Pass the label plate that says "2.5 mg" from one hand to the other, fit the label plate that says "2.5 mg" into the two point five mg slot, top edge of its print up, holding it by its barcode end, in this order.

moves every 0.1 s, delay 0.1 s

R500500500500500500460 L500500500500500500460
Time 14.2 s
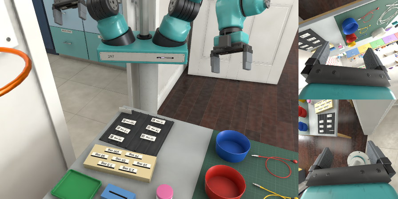C535 R425566473510579440404524515094 L565586415499579439571457444094

R501500499500499501460 L499501500500501499460
R503501497500497502460 L498501500500503498460
R506502493499494503460 L495502501499506497460
R509503490498491505460 L492503501499510496460
R512504487498488507460 L489504501499513494463
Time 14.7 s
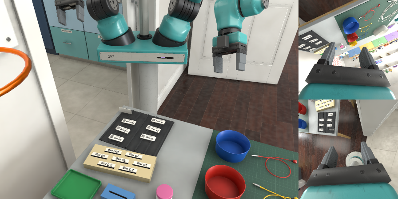C535 R427567471512579439402520506056 L562587415497579438563453438058

R514505485498486509464 L488505502498515493500
R516506483497485510500 L487505502498516492500
R516505483497485510500 L487505502498516492500
R515505483496485510500 L486506502498516493500
R515505483496485510500 L487506502498516493500
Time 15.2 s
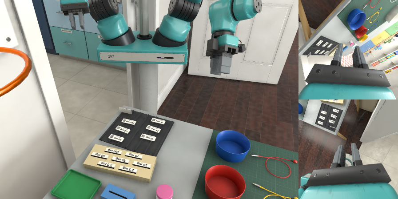C535 R435569463515578439402503480020 L556589416491577437537444426030

R515505484496486510500 L487505502498515492500
R515505484495486510500 L487505502497516492500
R516505483495486510500 L487506502497516493500
R515505484495486510500 L487506502497516493500
R514505484495486510500 L486506502497516492500
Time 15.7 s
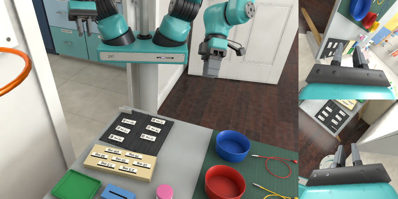C535 R444572453518575436414480453020 L548592417483576438502437422030

R515504483494486510500 L485506502496516492500
R516504483494487510500 L485506502496517492500
R516504483494487510500 L486506502496516493500
R515505483494487509500 L487505502496516493500
R514504485494488508500 L488505503496515493500
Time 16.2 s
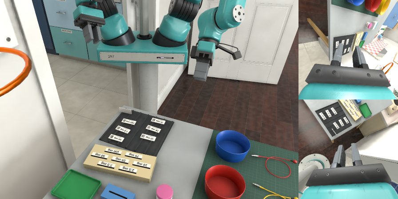C535 R452575444522571433434460436020 L540595418475575439469434432030

R515504484494487508500 L487505503496514493500
R517504483493487508500 L486505502495515493500
R517505483493487508500 L486506502494516493500
R516504484494488507500 L487506502494515493500
R513504486495490505500 L486506502493515493500
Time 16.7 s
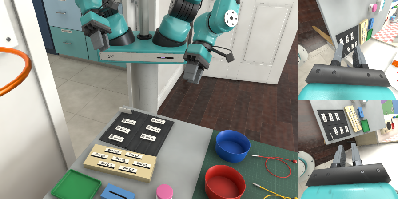C535 R461578435529567431459444428020 L533598419467574441442435451030

R509503491497493503500 L486506503493515493500
R505501495498496502500 L486506503493515493500
R502500498 L486505503493516494500
R501500500 L487505502493516494500
L487505502493516494500
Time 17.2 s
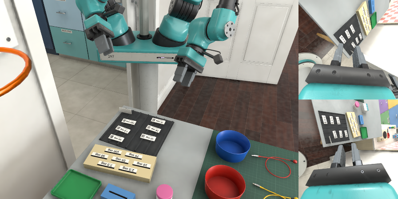C535 R464578432532565431466440427020 L525601420460571442423440480030

L487506502494516495500
L487505502494516495500
L487505503493516495500
L486505503493517495500
L487505502494517495500
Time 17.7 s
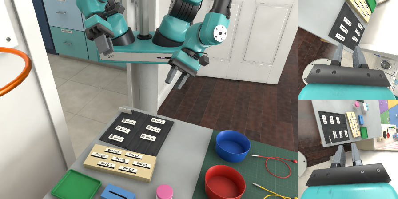C535 R464578432532565431465440428020 L518604421449569448416448513030

L487505502495516495500
L488506503495516495500
L488505503494517495500
L488504503495517495500
L488505503495516495500
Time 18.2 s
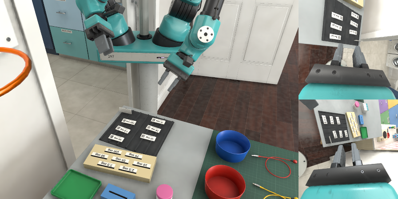C535 R464578432532565431465440428020 L511607422441569458421459545030

L488505503495516495500
L489505503495517495500
L489505503496517495500
L489506503496516495500
L488505503496516495500
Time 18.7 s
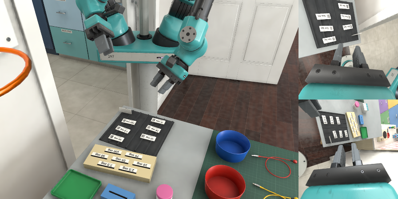C535 R464578432532565431465440428020 L505610424437572471434470569030

L489505502496517494500
L490505503496517494500
L490505503496516494500
L490505503496516494500
L489505503496517494500
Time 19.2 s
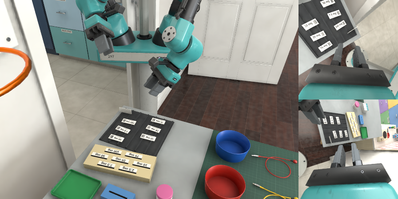C535 R464578432532565431465440428020 L499613426438577487459483590030

L490506503496517494500
L490506503496516494500
L491505503496516493500
L490505503496516493500
L491505503497516493500
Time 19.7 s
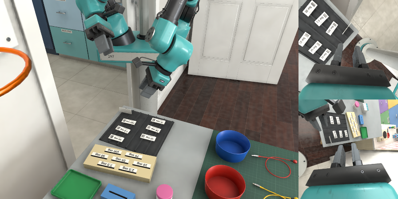C535 R464578432532565431465440428020 L494616427446584499489493599030

L491505502497517493500
L491505502496517492500
L491506503496516492500
L491505503496516492500
L491505502497516492500
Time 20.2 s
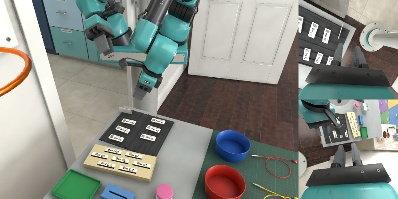C535 R464578432532565431465440428020 L489619428461592509520499598030

L493505502497513494500
L497503501498507497500
L499500500
hold
hold
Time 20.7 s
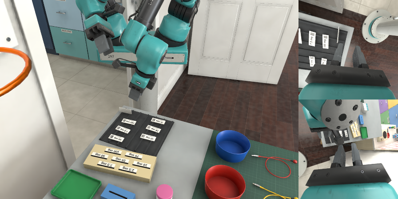C535 R464578432532565431465440428020 L487620429468594511532500595030

L498501494
L496502487500501500500
L495504482500503500500
L494505481500503500496
L495507487
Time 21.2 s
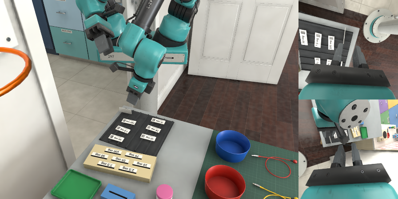C535 R464578432532565431465440428020 L485621422468594512535500594027

L497510494
L499514499
L499518500
L498519501
L498517501
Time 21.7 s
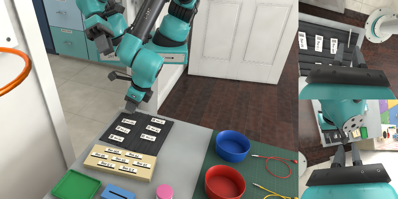C535 R464578432532565431465440428020 L483629420468594512535500594026

L499513501
L499508500
hold
hold
L500500500500501500474
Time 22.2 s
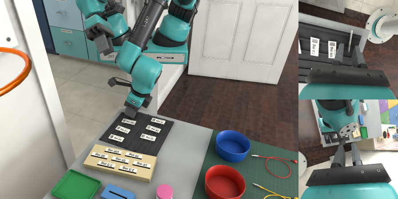C535 R464578432532565431465440428020 L483633420468594512535500594026

hold
hold
hold
hold
hold
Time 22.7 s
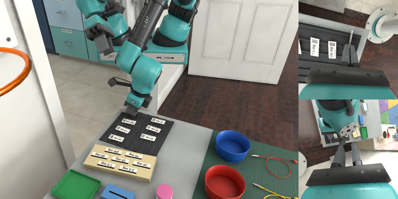C535 R464578432532565431465440428020 L483633420468594512536500593001

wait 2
L500497500
L500493499499500500500
R501502498 L500487497498500501500
R503504495 L501483494496501503500
R506507491 L501481490493502506500
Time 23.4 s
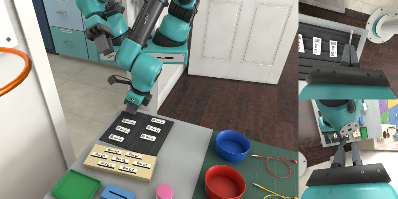C535 R464579431532565431465440427020 L483629419467594510536503593000

R509509488 L501481487491502508500
R511512484 L501480483489502509500
R512514482 L501480482488503510500
R512515481 L501480482487504511500
R513515481 L501481481487504511500
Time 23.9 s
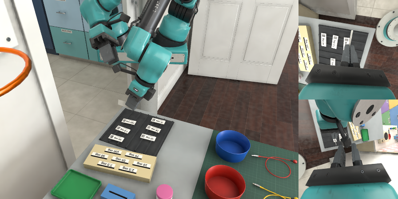C535 R470585423532565431465441427020 L484618411452588494538527588000

R512516480 L501481482488503511500
R511517480 L501481482488503511500
R510517481 L501483484489503510500
R508516483 L501485486490503508500
R505511488 L501489490493502506500
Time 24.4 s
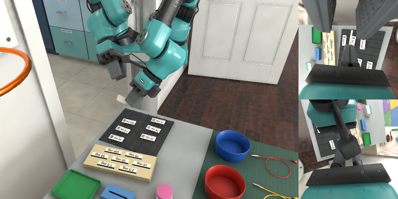C535 R476595412532565431465441427020 L484608402436574478536554576000

R503507493 L500493494496501504500
R502503496
L501499500
hold
L500500500
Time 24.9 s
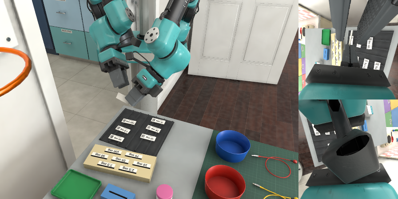C535 R478597410532565431465440428020 L485605399432569475534560573000

hold
hold
R500502500500499500493 L500500500499500500500
R501505499
R502508498
R503509496
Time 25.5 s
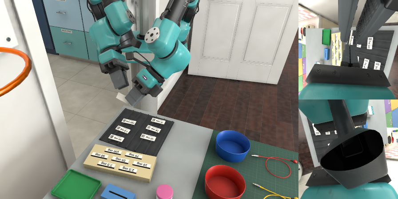C535 R478599409532565431466440427013 L485605399432569474534560572000

R503508494
R503507494
R502505495
R501503497
hold
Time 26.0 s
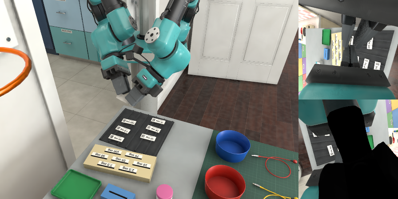C535 R479603407532565431466440427013 L485605399432569474534560572000

hold
R500500500500500501487
hold
hold
hold
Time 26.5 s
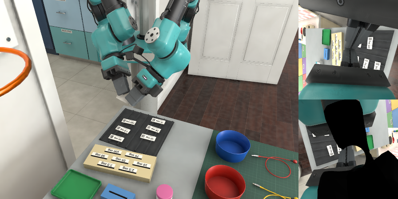C535 R479603406532565431466440427001 L485605399432569475534560572000

hold
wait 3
L500500500500500500515
hold
hold
hold
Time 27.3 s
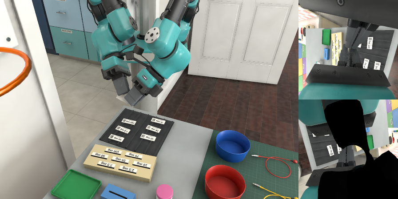C535 R479603407532565431467440427000 L485605399432569474534560572016

L501498501
L504496502
R500499500 L510492503
R499498501501500499500 L518488503
R499499499502500498500 L527485503
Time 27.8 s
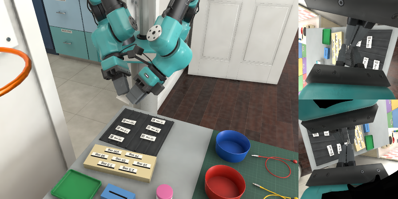C535 R479602407532566432466440427000 L488603401432569474534560572016

R499500494504500497500 L537486502
R500503486507499496500 L543490500
R500506477510498494500 L541493498
R501509471512498492500 L534496497
R502510467513497491500 L524498498
